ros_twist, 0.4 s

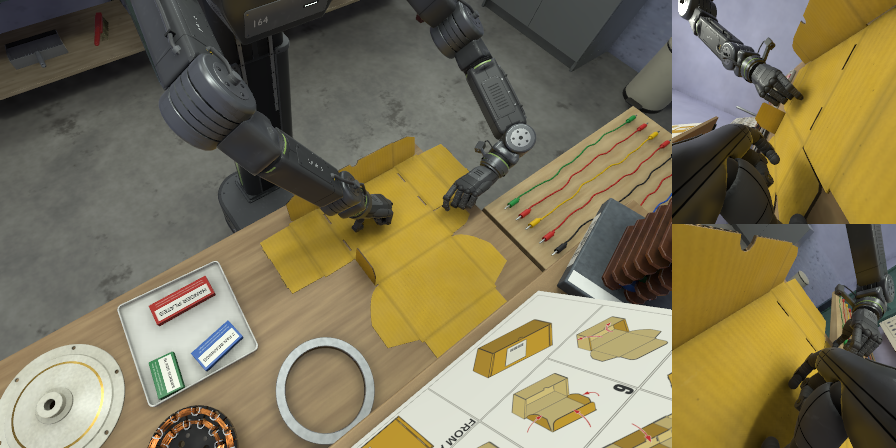R 488 -13 3, 17 0 -99, 5 100 1, 34, tips 12 7 92, 12 71 93, 5 37 62, -8 34 56, -18 33 50. L 573 172 13, 30 -40 -86, 18 91 -37, 35, tips 12 -6 92, 13 -71 93, 5 -37 62, -8 -34 55, -18 -33 50. Base. Camera 762 -369 778, -36 32 -88, 57 82 6

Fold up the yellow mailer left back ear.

right_twist: {linear: {x: 0.000, y: 0.000, z: 0.000}, angular: {x: 0.00, y: 0.00, z: 0.00}}
right_gripper: {position: 0.030}
right_thumb: {thumb_x: 0.000, thumb_y: 0.000, thumb_z: 0.000}
right_index: {index_x: -0.001, index_y: 0.004, index_z: -0.004}
right_middle: {middle_x: 0.000, middle_y: 0.000, middle_z: 0.000}
right_ring: {ring_x: 0.000, ring_y: 0.000, ring_z: 0.000}
right_little: {little_x: 0.000, little_y: 0.000, little_z: 0.000}
left_twist: {linear: {x: 0.001, y: -0.004, z: 0.035}, angular: {x: 0.00, y: 0.00, z: 0.00}}
left_gripper: {position: 0.034}
left_thumb: {thumb_x: 0.000, thumb_y: 0.000, thumb_z: 0.000}
left_index: {index_x: 0.000, index_y: 0.000, index_z: 0.000}
left_middle: {middle_x: 0.000, middle_y: 0.000, middle_z: 0.000}
left_ring: {ring_x: 0.000, ring_y: 0.000, ring_z: 0.000}
left_little: {little_x: 0.000, little_y: 0.000, little_z: 0.000}
cmd_vel: {linear: {x: 0.000, y: 0.000}, angular: {z: 0.000}}
